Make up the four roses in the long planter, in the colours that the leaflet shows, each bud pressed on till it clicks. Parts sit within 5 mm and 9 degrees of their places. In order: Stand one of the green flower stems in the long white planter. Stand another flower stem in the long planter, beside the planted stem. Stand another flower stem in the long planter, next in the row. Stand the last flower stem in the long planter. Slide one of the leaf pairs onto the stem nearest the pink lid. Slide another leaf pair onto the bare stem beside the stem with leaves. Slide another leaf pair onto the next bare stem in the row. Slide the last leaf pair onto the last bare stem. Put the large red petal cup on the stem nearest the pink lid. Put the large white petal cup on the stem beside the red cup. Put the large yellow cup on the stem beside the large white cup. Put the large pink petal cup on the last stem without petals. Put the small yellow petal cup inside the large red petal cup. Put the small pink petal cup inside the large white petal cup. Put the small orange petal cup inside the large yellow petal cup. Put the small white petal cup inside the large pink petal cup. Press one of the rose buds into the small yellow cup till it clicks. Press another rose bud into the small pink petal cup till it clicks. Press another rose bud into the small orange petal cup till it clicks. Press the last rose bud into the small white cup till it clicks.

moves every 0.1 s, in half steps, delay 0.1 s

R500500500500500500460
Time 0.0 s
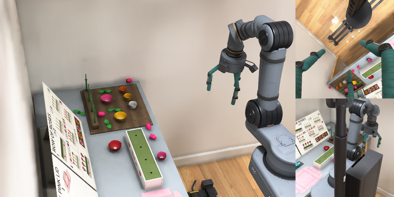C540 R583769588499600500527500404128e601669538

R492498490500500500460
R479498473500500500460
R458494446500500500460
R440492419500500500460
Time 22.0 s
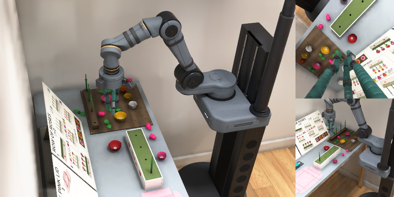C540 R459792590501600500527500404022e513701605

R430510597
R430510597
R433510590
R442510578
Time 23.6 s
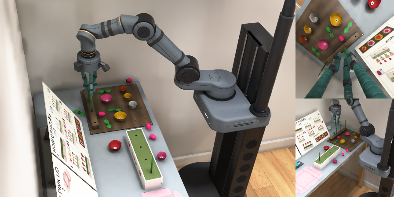C540 R438799620500600500527500404022e495713621

R500536500
R498534500
R500528500
R502518500
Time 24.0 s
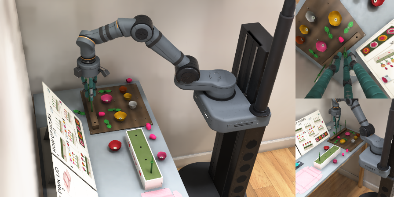C540 R438807620501600500527500404022e493715620

R500508500
hold
hold
R500500500500500500478
hold
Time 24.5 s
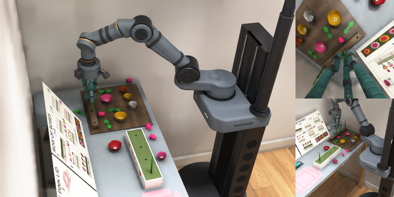C540 R438808620501600500527500404022e493715620

hold
hold
hold
hold
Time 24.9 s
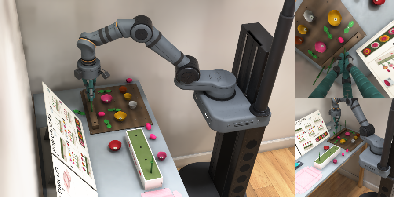C540 R438808620501600500527500404004e493715620

hold
hold
hold
hold
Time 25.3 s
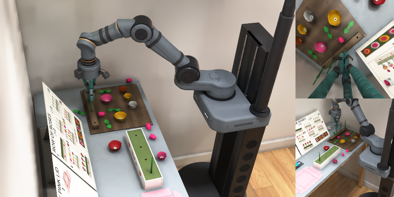C540 R438808620501600500527500404003e493715620

hold
hold
R500480500
R503458497
